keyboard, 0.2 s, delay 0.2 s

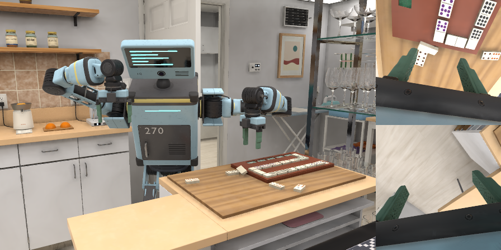R -300 208 1235, 0 100 0, 100 0 -2, 110. L 272 324 1273, 1 100 0, 49 0 -87, 70. Base. Camera 470, 0 18 98, 100 1 0

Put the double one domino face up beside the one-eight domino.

L> r1 s1
